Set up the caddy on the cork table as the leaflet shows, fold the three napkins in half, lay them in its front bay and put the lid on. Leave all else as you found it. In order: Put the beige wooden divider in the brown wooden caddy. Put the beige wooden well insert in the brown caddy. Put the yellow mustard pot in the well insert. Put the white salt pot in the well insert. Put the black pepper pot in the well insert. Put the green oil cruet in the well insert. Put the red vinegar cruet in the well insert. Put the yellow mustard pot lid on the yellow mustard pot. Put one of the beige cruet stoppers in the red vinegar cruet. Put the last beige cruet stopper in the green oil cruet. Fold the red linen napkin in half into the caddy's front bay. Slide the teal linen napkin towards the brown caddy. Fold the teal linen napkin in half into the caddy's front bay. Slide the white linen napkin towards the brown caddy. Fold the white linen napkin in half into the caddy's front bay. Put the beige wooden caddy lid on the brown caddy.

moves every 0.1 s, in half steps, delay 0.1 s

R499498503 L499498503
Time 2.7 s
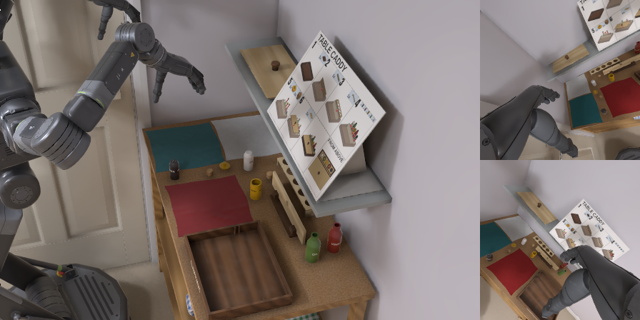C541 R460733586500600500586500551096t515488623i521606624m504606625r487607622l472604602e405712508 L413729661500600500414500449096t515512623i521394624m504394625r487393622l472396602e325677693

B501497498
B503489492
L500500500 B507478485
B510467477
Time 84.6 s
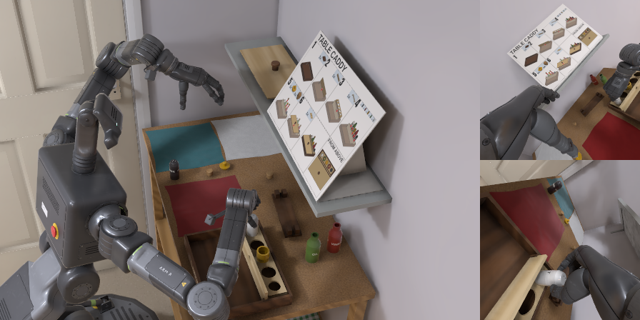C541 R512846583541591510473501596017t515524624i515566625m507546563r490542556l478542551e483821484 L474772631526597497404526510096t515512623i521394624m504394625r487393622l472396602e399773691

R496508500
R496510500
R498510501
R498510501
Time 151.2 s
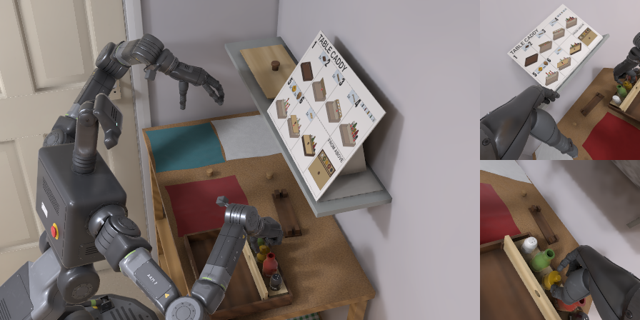C541 R521844558500600500576500566020t515522625i515571626m506543574r490541566l479539560e472821474 L474772631526597497404526510096t515512623i521394624m504394625r487393622l472396602e399773691

R496426509499494498500
R494442525496486493500t500497500i500502500
R494468539492476491500
R492486547490470487500
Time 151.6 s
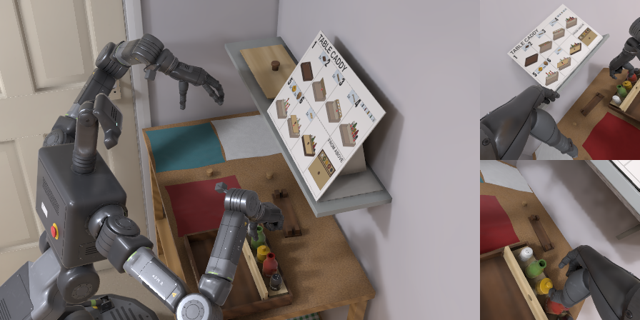C541 R520833561504600498570499572030t515516624i515578626m506543574r490541566l479539560e480824481 L474772631526597497404526510096t515512623i521394624m504394625r487393622l472396602e399773691

R493490549490468487500
R493492549490468487500
R492492547491468489500
R493492549493468488500
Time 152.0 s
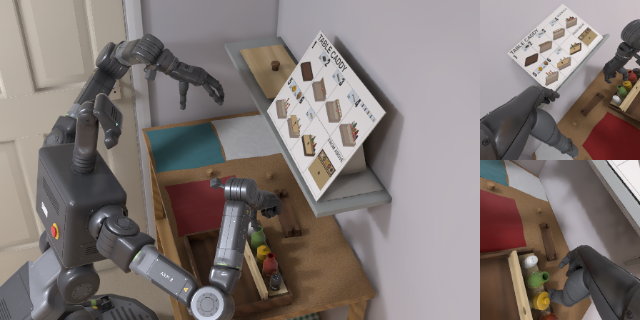C541 R520832571512599493553500585030t515516625i515578626m506543574r490541566l479539560e487827490 L474772631526597497404526510096t515512623i521394624m504394625r487393622l472396602e399773691

R492496552492468486500
R494506563493470485500
R494516574496468486500
R496522580499468487500
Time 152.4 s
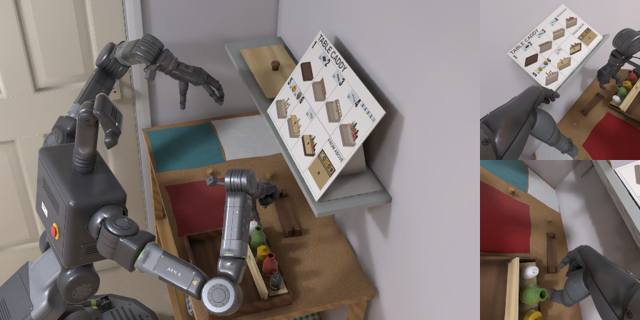C541 R519833582523597492533500594030t515516625i515577626m506543574r490541566l479539560e493829500 L474772631526597497404526510096t515512623i521394624m504394625r487393622l472396602e399773691

R497524582499468487500
R497524582499468487500
R497524582498468485500
R497526582498468485500
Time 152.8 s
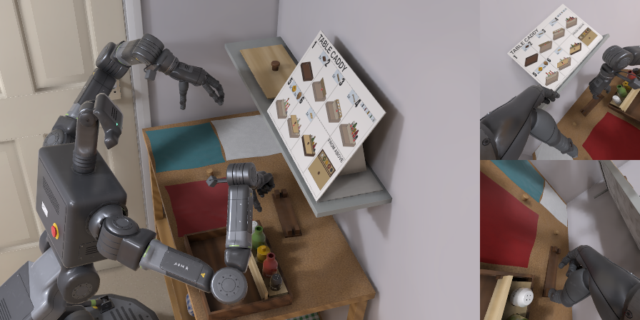C541 R519838598533594497512499599030t515516625i515577626m506543574r490541566l479539560e496833511 L474772631526597497404526510096t515512623i521394624m504394625r487393622l472396602e399773691

R496526585498468485500
R498526584499470487500
R501524584500472488500e511510559
R504524587500478493500
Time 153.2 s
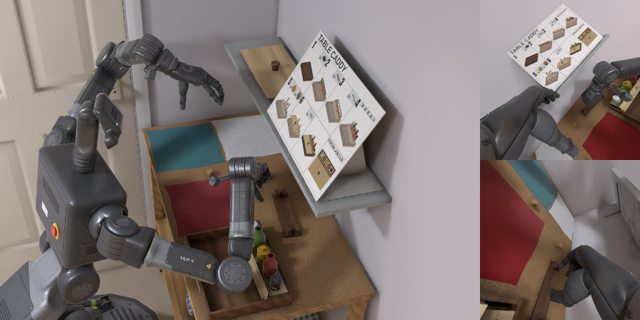C541 R520844615541591503491500600030t515516625i515577626m506543574r490541566l479539560e499836523 L474772631526597497404526510096t515512623i521394624m504394625r487393622l472396602e399773691

R509524591501484497500
R510524592502488499500
R511524594502488499500
R513524593502488499500
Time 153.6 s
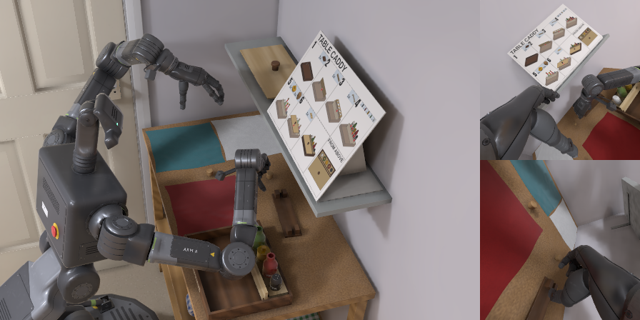C541 R522849633541591507482500598030t515516625i515577626m506543574r490541566l479539560e500838538 L474772631526597497404526510096t515512623i521394624m504394625r487393622l472396602e399773691

R512524591502488499500
R512522587502490499500
R510520576502490499500
R508514559
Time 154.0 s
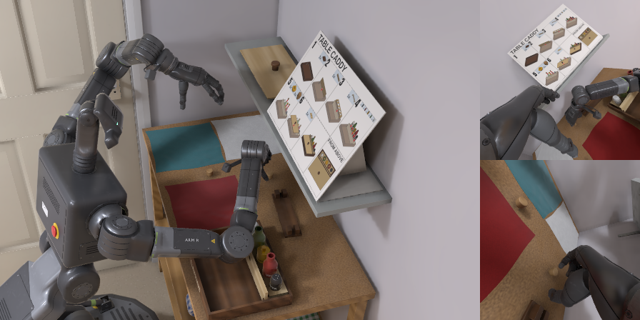C541 R524853649541591510475500597030t515516625i515577626m506543574r490541566l479539560e499838550 L474772631526597497404526510096t515512623i521394624m504394625r487393622l472396602e399773691

R505510539500494500500
R503502520
hold
hold
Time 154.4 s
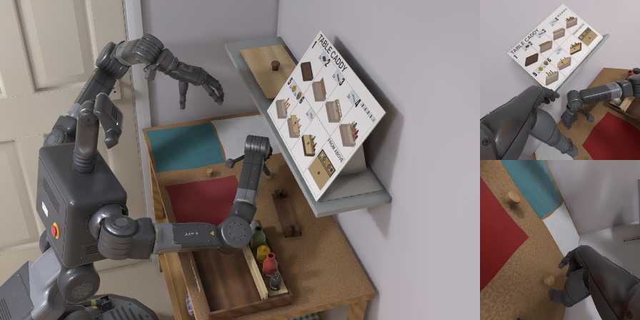C541 R525855656540591511472500596030t515516625i515577626m506543574r490541566l479539560e497837558 L473772631526597497404526510096t515512623i521394624m504394625r487393622l472396602e399773691

R497498499
hold
Re504488495
Re509468485
Re515450479
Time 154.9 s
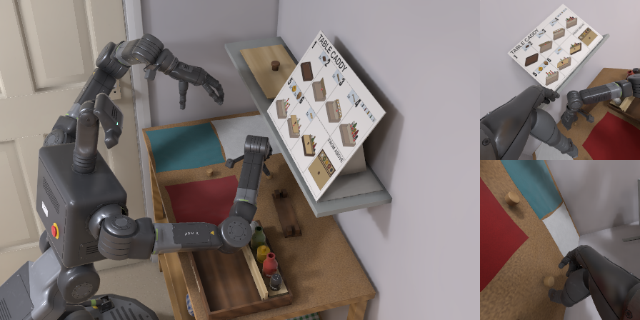C541 R525855656540591511472500596030t515516625i515577626m506543574r490541566l479539560e498835557 L473772631526597497404526510096t515512623i521394624m504394625r487393622l472396602e399773691

Re513444480
Re511444484
Re508440483
Re506444487
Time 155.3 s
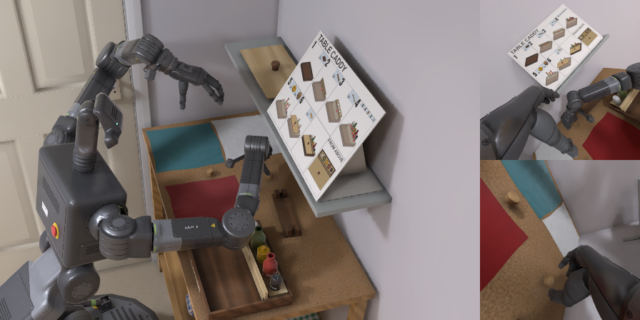C541 R525855656540591511472500596030t515516625i515577626m506543574r490541566l479539560e500823553 L473772631526597497404526510096t515512623i521394624m504394625r487393622l472396602e399773691

Re504444491
Re500446496
Re498446497
hold
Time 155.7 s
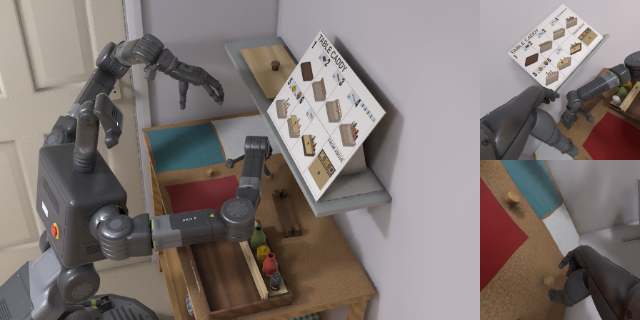C541 R525855656540591512472500596030t515516625i515577626m506543574r490541566l479539560e501812552 L473772631526597497404526510096t515512623i521394624m504394625r487393622l472396602e399773691

hold
hold
hold
hold
R500504500
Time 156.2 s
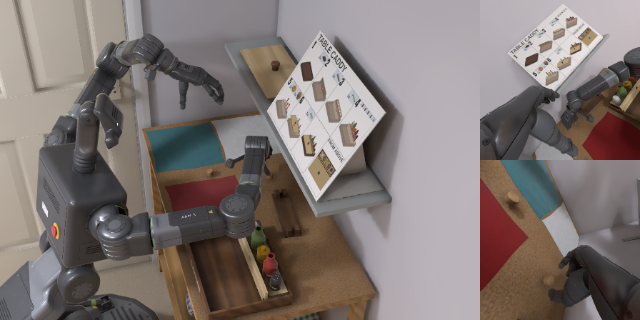C541 R525855656540591512472500596030t515516625i515577626m506543574r490541566l479539560e501811552 L474772631526597497404526510096t515512623i521394624m504394625r487393622l472396602e399773691

R506512501499500503500e498504508
R509520504499500506500
R513524506498500508500
R512528509498500508500
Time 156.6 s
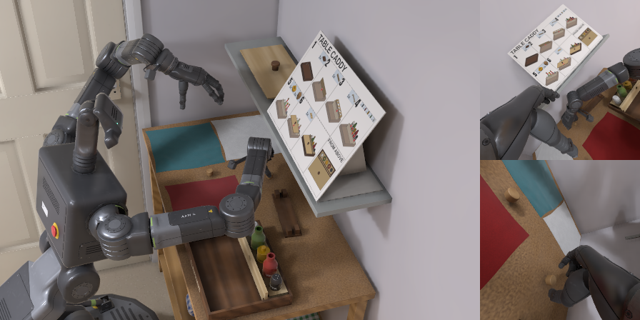C541 R527858657538592511472500596030t515516625i515577626m506543574r490541566l479539560e500811553 L473772631526597497404526510096t515512623i521394624m504394625r487393622l472396602e399773691

R514526508498500508500
R509520504
R506512501499500503500
hold
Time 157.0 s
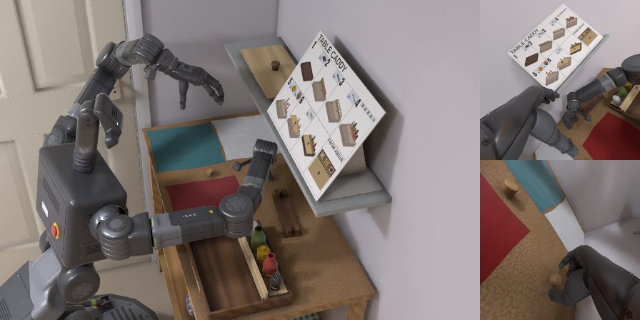C541 R529864658533594510472500596030t515516625i515577626m506543574r490541566l479539560e500816557 L474772631526597497404526510096t515512623i521394624m504394625r487393622l472396602e399773691

hold
R498498501500500500500
hold
R499498498
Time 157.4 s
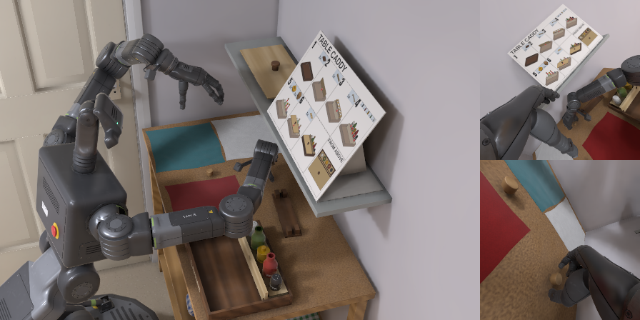C541 R529864658533594510472500596030t515516625i515577626m506543574r490541566l479539560e500816557 L473772631526597497404526510096t515512623i521394624m504394625r487393622l472396602e399773691

Rt500506500i500495500
hold
Rt500506500i500494500
Rt500505500i500494500
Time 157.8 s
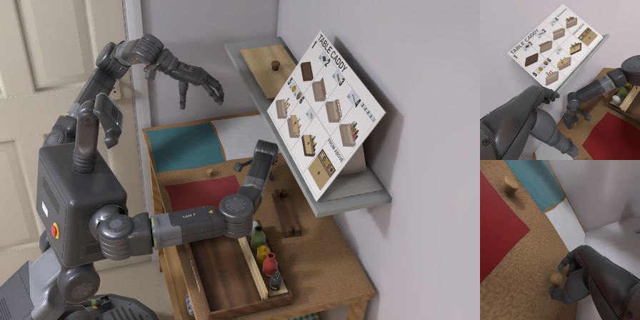C541 R530864658533594510472500596022t515521625i515573626m506543574r490541566l479539560e500816557 L473772631526597497404526510096t515512623i521394624m504394625r487393622l472396602e399773691

Rt500504500i500494500
Rt500505500i500494500
Rt500505500i500494500
Rt500505500i500494500
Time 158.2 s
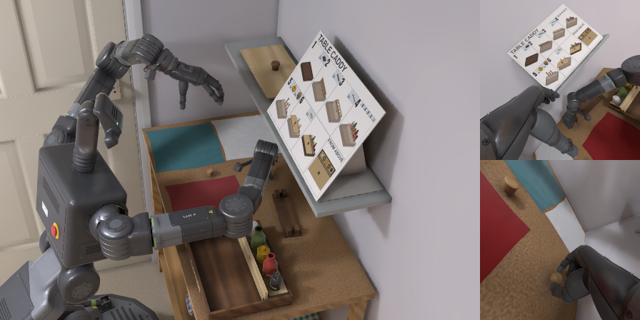C541 R530864658533594510472500596013t515527625i515565626m506543574r490541566l479539560e500816557 L473772631526597497404526510096t515512623i521394624m504394625r487393622l472396602e399773691

Rt500505500i500494500
Rt500501499i500498499
Rt501509497i502490497m500500499r500500499l500500499
Rt502518494i503482493m500500497r500500497l501500497
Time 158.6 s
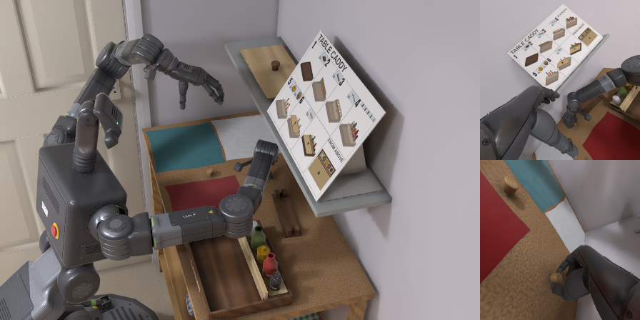C541 R530864658533594510472500596010t515528624i515562625m506543574r490541565l478539559e500816557 L473772631526597497404526510096t515512623i521394624m504394625r487393622l472396602e399773691

Rt502524492i504478491
Rm500500497r500500497l501501497
Rm500500497r500500497l501500498
Rm500500497l500500498
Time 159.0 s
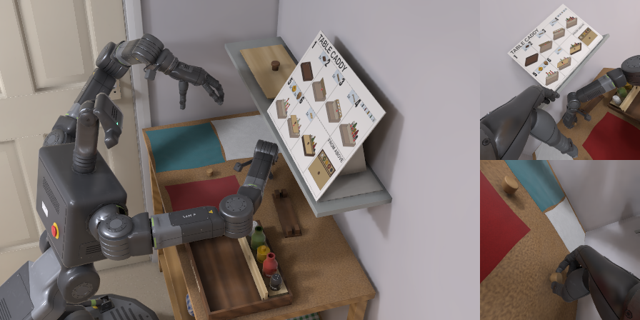C541 R530864658533594510472500596008t514530624i517561625m506544570r490541562l479540556e500816557 L473772631526597497404526510096t515512623i521394624m504394625r487393622l472396602e399773691

Rm500500497r500500497l500500498
hold
Rt504522493m500500497r500501497l500501498
hold
Rm500500497l500501498
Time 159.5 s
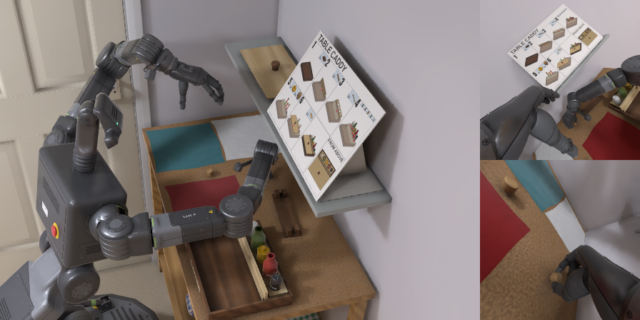C541 R530864658533594510472500596008t515530624i517561625m506544566r491541558l479540553e500816557 L473772631526597497404526510096t515512623i521394624m504394625r487393622l472396602e399773691

Rr499501498
hold
Rt504522492m500501498r499501499l500501499
hold
hold
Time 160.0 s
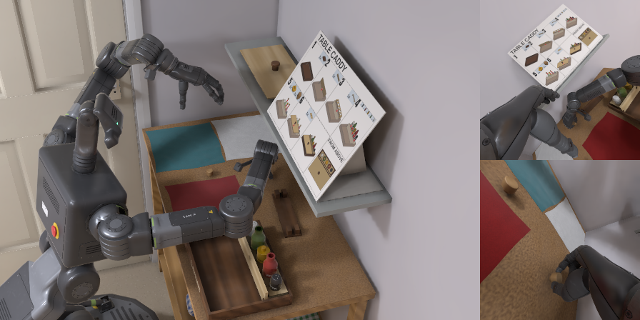C541 R530864658533594510472500596008t515530624i517561625m506544563r490542556l478542551e500816557 L473772631526597497404526510096t515512623i521394624m504394625r487393622l472396602e399773691

R491482494
R484464486
R480450468
R478452450
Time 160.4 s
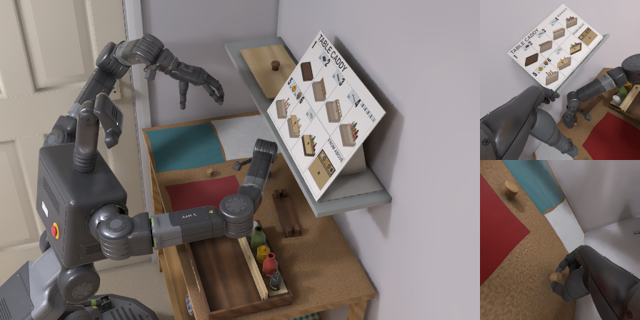C541 R528861657533594510472500596008t516530624i517562625m506545562r490542556l478542551e500815555 L474772631526597497404526510096t515512623i521394624m504394625r487393622l472396602e399773691

R481458432e508474429
R482466422e506478423
R483472416t505522493r500501500e502484416
R483472416e499490423
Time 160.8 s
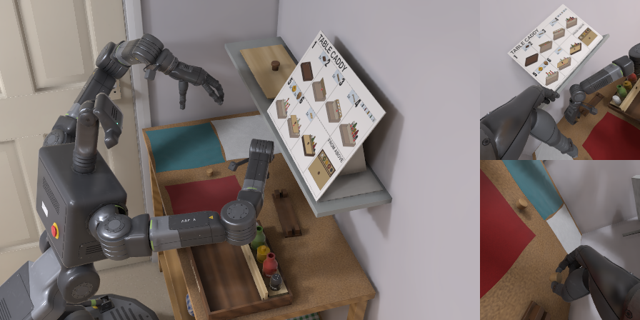C541 R525853643533594510472500596008t516530624i517562625m506545562r490542556l478542551e502809538 L473772631526597497404526510096t515512623i521394624m504394625r487393622l472396602e399773691

R484470418e495490423
R484472418e491490425
R484472418
R486472417
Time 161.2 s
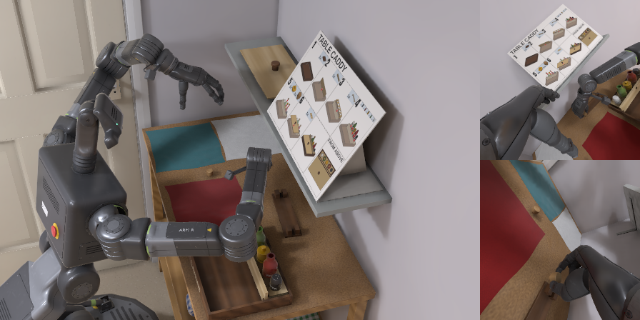C541 R522848629533594510472500596008t518530624i517561625m506545562r490543556l478542551e501807526 L474772631526597497404526510096t515512623i521394624m504394625r487393622l472396602e399773691

R486472417
R489472415
R495472416
R500470417
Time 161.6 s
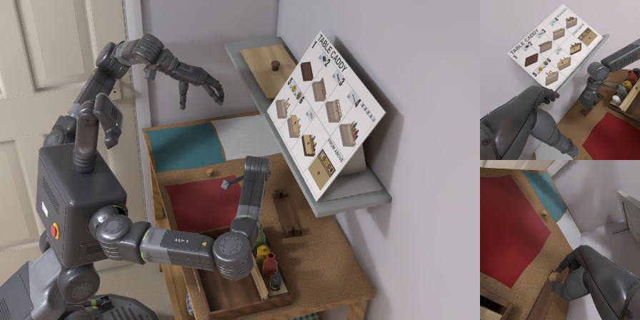C541 R520843611533594510472500596008t518530624i517561625m506545562r490543556l478542551e496807507 L474772631526597497404526510096t515512623i521394624m504394625r487393622l472396602e399773691

R503472418t501522492
R505472417e468500437
R505472417e467498443
R505470417
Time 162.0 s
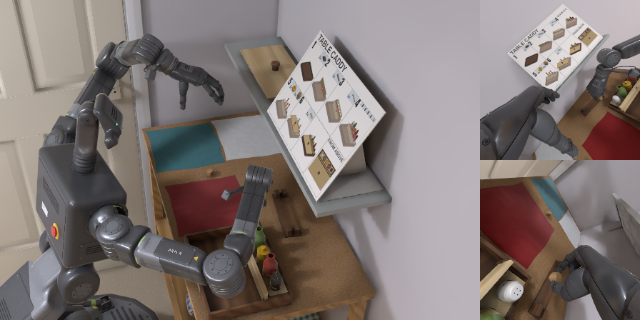C541 R521838594533594510472500596008t518530624i517561625m506545562r490543556l478542551e490808495 L474772631526597497404526510096t515512623i521394624m504394625r487393622l472396602e400773691

R503470418
R502474416
R502478416
R502482416
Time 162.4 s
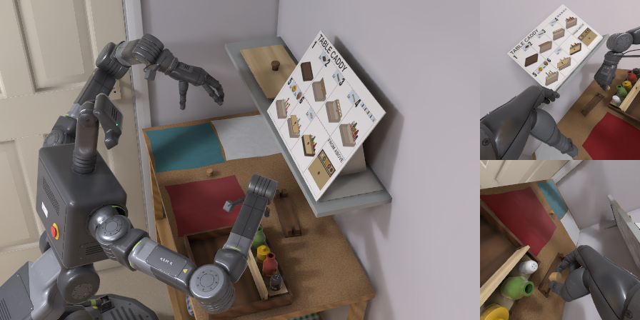C541 R523833578533594510472500596008t518530624i517562625m506545562r490543556l478542551e483810484 L474772631526597497404526510096t515512623i521394624m504394625r487393622l472396602e399773691

R502488416
R501490415
R500492413
R498494414
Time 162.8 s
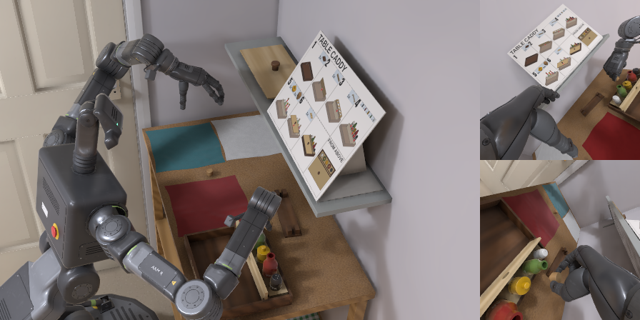C541 R524831561533594510472500596008t518530624i517562625m506545562r490543556l478542551e474813476 L474772631526597497404526510096t515512623i521394624m504394625r487393622l472396602e399773691

R499498423
R499504434
R499512453
R498516471
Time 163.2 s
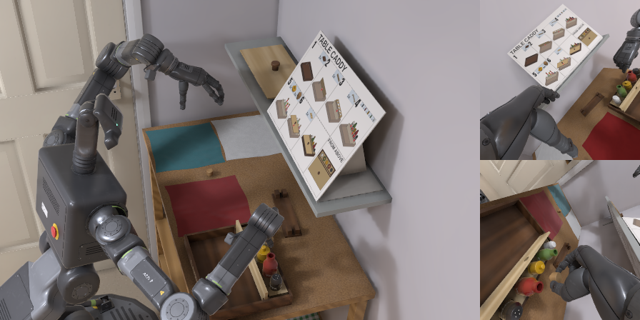C541 R524831548533594510472500596008t518530624i517562625m506545562r490543556l478542551e469815471 L474772631526597497404526510096t515512623i521394624m504394625r487393622l472396602e399773691

R497512488
hold
hold
hold
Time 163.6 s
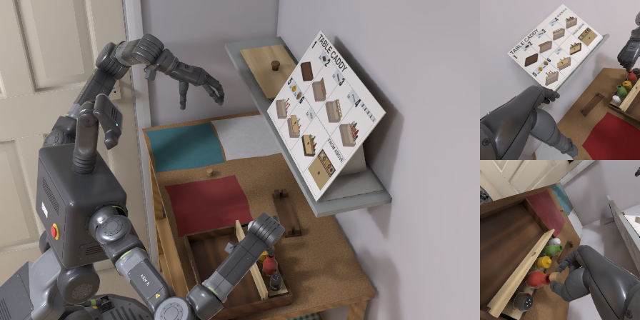C541 R524833544533594510472500596008t518530624i517562625m506545562r490543556l478542551e466816469 L474772631526597497404526510096t515512623i521394624m504394625r487393622l472396602e399773691

hold
hold
R497496502
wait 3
R499498503497500499500
R504500502492500498500
R507502503489498497500
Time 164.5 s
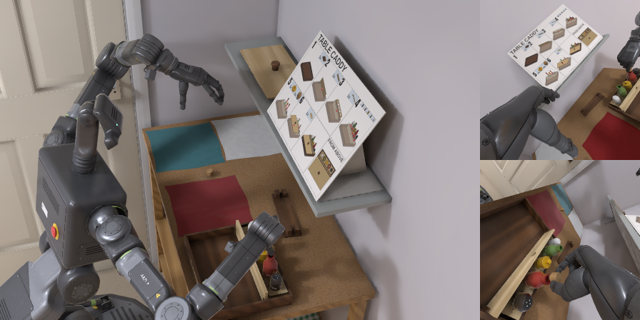C541 R524833544533594508472502596008t518530624i517562625m506545562r490543556l478542551e467815470 L474772631526597497404526510096t515512623i521394624m504394625r487393622l472396602e399773691

R504504502
R498506501
R496506500499500498500
R497506499
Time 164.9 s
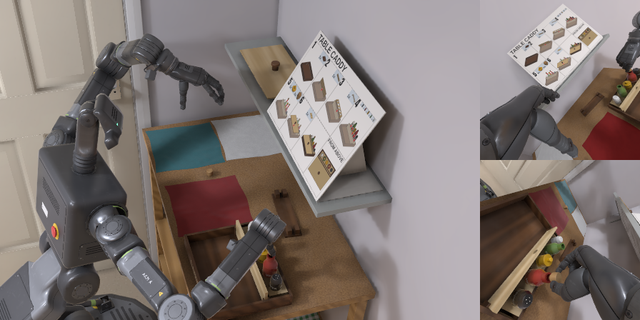C541 R525835544534594505471506596008t518530624i517562625m506545562r490543556l478542551e468815470 L474772631526597497404526510096t515512623i521394624m504394625r487393622l472396602e399773691

R498504501
R498506501
R498504501
R497506499
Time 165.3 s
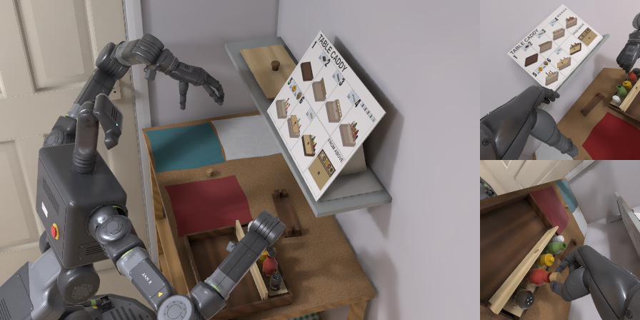C541 R525837544534594505471506596008t518530624i517562625m506545562r490543556l478542551e468815470 L474772631526597497404526510096t515512623i521394624m504394625r487393622l472396602e399773691

R497504499t500522492
R497506499
R498496501
hold
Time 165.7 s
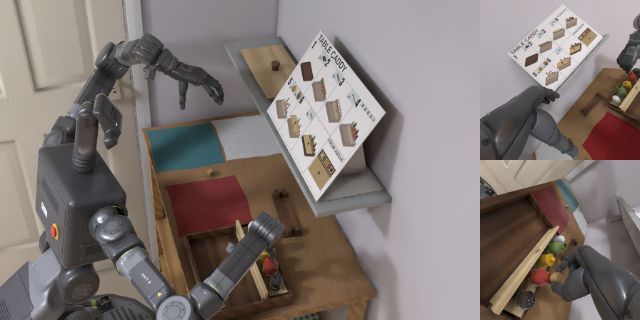C541 R525837544534594505471506596008t516530624i517562625m506545562r490543556l478542551e467816470 L473772631526597497404526510096t515512623i521394624m504394625r487393622l472396602e399773691

hold
hold
hold
hold
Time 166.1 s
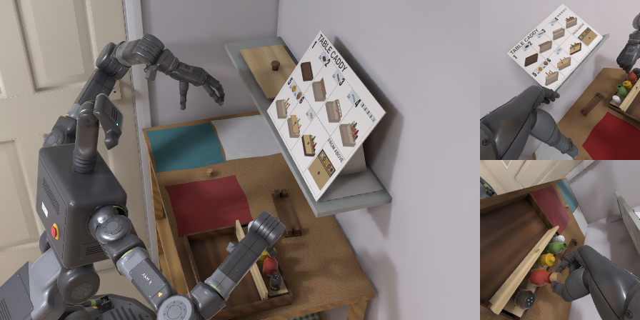C541 R525837544534594505471506596008t516530624i517562625m506545562r490543556l478542551e468816470 L474772631526597497404526510096t515512623i521394624m504394625r487393622l472396602e399773691

R498500501t504530487i504470486m500500501
R498504501t505536483i505465481
R496510500t505537483i506464481
R497514499
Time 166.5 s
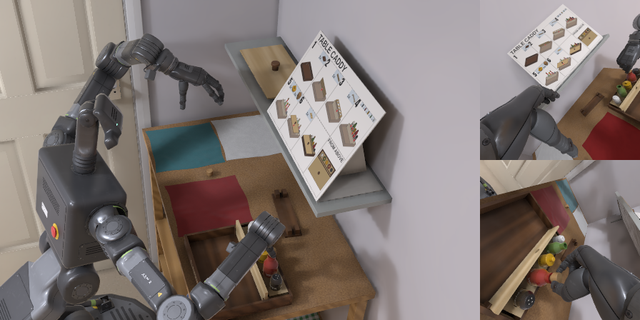C541 R525837544535594505471506596007t516531624i516561625m506545563r490543556l478542551e467816470 L473772631526597497404526510096t515512623i521394624m504394625r487393622l472396602e399773691

R498516501
R500516500
R500516500
R500514500
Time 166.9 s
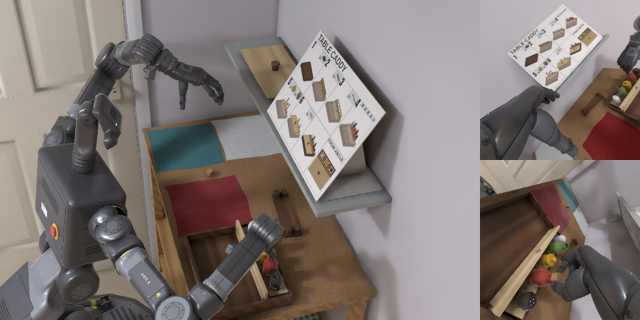C541 R525838544535594505471506596007t516531624i515561625m506545563r490543556l478542551e467816469 L473772631526597497404526510096t515512623i521394624m504394625r487393622l472396602e400773691

R500516500
R500518500
hold
R501518502t504537482m500501500
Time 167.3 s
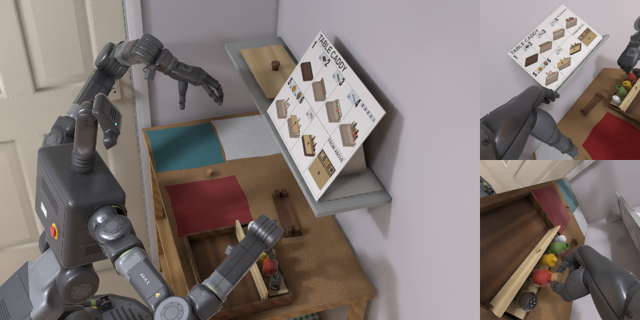C541 R525839544535593505471505596007t516530624i515561625m506545563r490543556l478542551e466816469 L473772631526597497404526510096t515512623i521394624m504394625r487393622l472396602e400773691

hold
R501520502
hold
hold
hold
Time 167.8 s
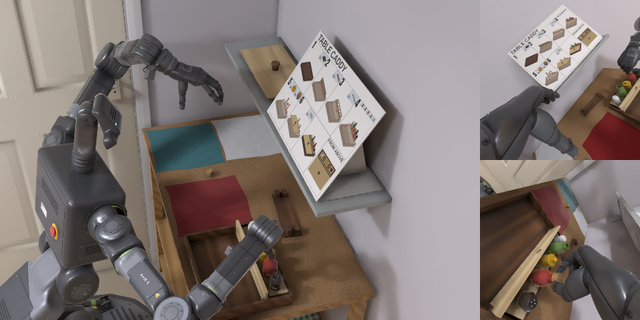C541 R525839544535593506472505596007t515531624i515561625m507545563r490543556l478542551e466816469 L473772631526597497404526510096t515512623i521394624m504394625r487393622l472396602e400773691

hold
R503510501t505535484i507466482
R500500500t504531487i506469485
R501494502t504529488i506471487
R499490503t503527489i505473488
R498490501t503526490i505474489
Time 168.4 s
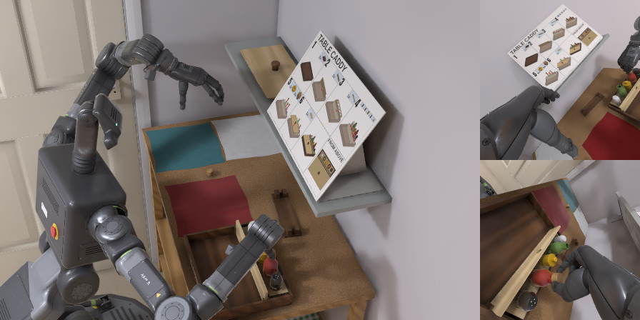C541 R525839544535594505471505596008t515530624i515561625m507545563r490543556l478542551e467816469 L474772631526597497404526510096t515512623i521394624m504394625r487393622l472396602e400773691

R496490500t502525491i505475490
Rt502524491
Rt502523492i505476490
hold
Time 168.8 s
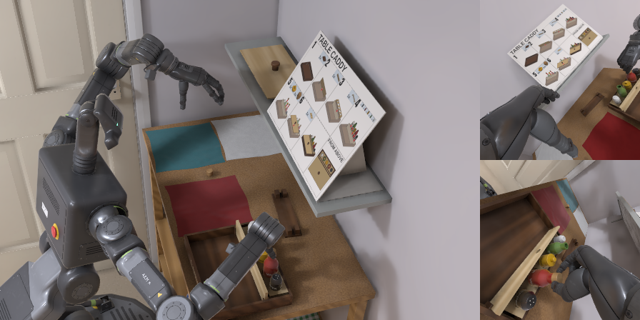C541 R525838544534594505471506596008t515530624i515562625m507545563r490543556l478542551e467816470 L474772631526597497404526510096t515512623i521394624m504394625r487393622l472396602e399773691

hold
R498498501i504477491
R498500501
R497502502
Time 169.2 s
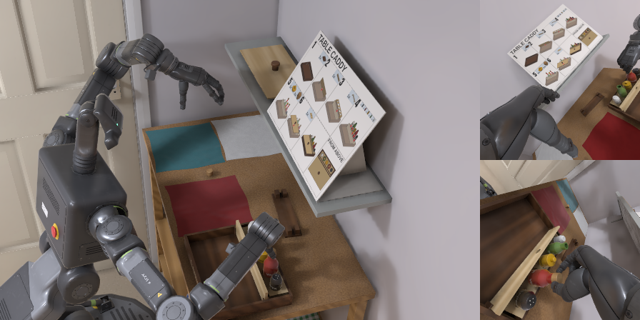C541 R525838544534594505471506596008t515530624i515562625m507545563r490543556l478542551e467816470 L474772631526597497404526510096t515512623i521394624m504394625r487393622l472396602e399773691

R496502500t501523492
R496502500
R497502499
R498502501
